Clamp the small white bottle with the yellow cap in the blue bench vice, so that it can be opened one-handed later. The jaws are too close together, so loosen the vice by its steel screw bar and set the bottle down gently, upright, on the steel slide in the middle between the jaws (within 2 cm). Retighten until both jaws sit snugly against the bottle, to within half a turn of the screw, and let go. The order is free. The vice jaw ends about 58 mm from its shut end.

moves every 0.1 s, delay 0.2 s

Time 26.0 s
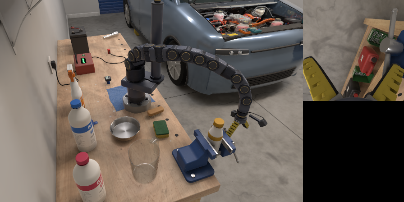C538 R598678418495599484417487445088e563600441

R506545485485502490500
R509533479488502487500
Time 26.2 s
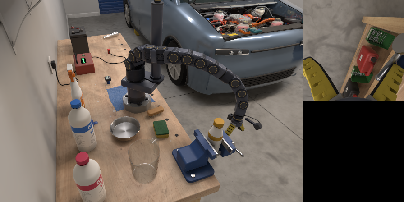C538 R597687418497597477417485447088e564606443

R509519479494501486500
R508506481497500489500
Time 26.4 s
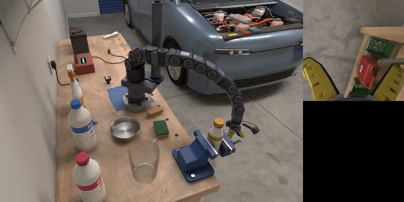C538 R599694414505594467415487450088e564612443

R505502487500500494500
R502500493501500497500
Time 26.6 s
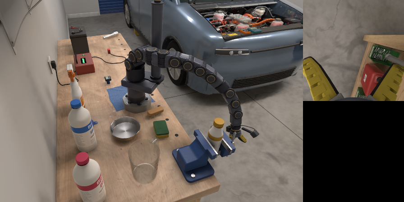C538 R601696410512593465414492450088e563614440

R503500498
R511503507499499501500
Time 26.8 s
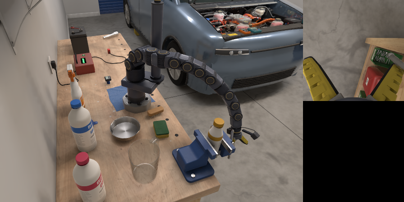C538 R601696409514593465413495451088e563614439

R520504515499498503500e512514512
R515504514
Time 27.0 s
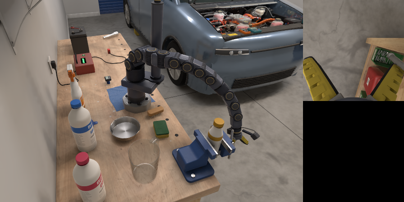C538 R603696410513592464413494451088e564615440

R505501504
hold
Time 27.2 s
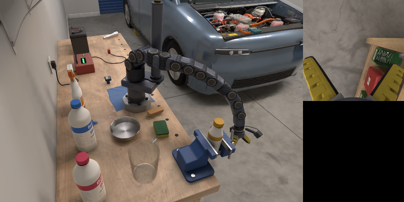C538 R607697413512593464414492450088e566618443

hold
hold
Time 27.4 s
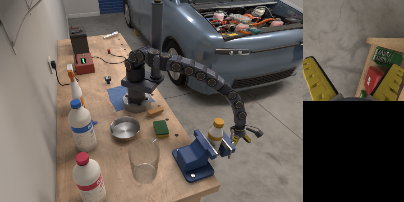C538 R607697413512593464414492450088e566618443

hold
hold
R501501501
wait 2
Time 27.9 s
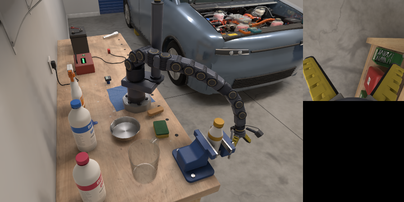C538 R607697413512593464414492450088e566618443

hold
R506482504502500501500
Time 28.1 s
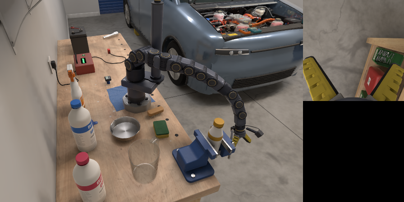C538 R607697413512593464414492450088e566618443

R510462509504500501500
R505449512505500500500
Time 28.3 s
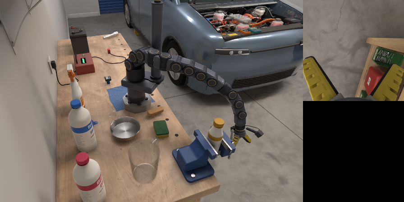C538 R608694414512593465414492450088e567616443

R498442513506500500500
R495438512507501501500
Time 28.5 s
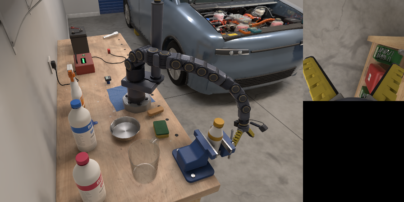C538 R610683417512594469414494449088e566607444

R495437513507500501500
R494439513507500500500e491448511
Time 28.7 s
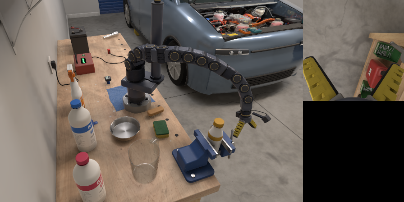C538 R609669419511596474414496450088e564595446

R493442513507500500500
R495450512506500501500
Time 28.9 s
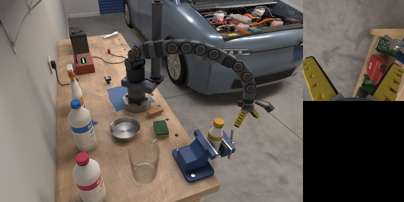C538 R607656422511597478414499449088e562583448

R498460509505500501500
R499477505
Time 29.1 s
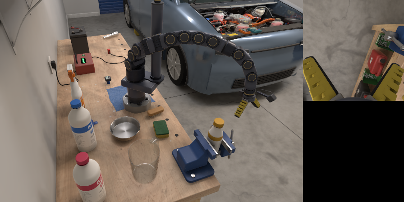C538 R606645425511598483414501450088e560574450

hold
R499500500
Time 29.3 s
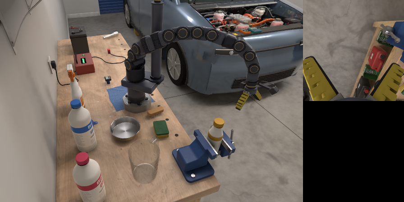C538 R606638426511598485414502449088e559571451

hold
hold
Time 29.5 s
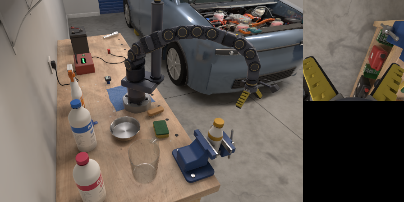C538 R606639426511598485414502450088e559571451

hold
hold
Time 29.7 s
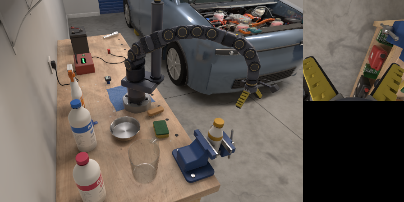C538 R606639426511598485414502450088e559571451

hold
hold
